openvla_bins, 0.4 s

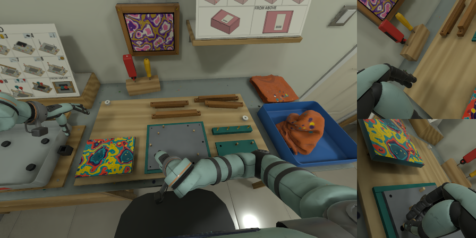R -60 176 509, -3 54 84, -57 -70 43, 0, tips 13 34 104, 18 47 105, 3 47 105. L -372 13 483, -1 58 82, -27 78 -56, 81, tips 13 10 103, 18 -89 104, 3 -90 105. Base. Camera 573, 1 -58 -82

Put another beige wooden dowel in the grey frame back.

130 130 130 128 128 128 0 128 129 128 128 127 128 128 127 128 128 128 128 128 128 128 255 128 128 128 128 128 128 128 128 128 128 128 128
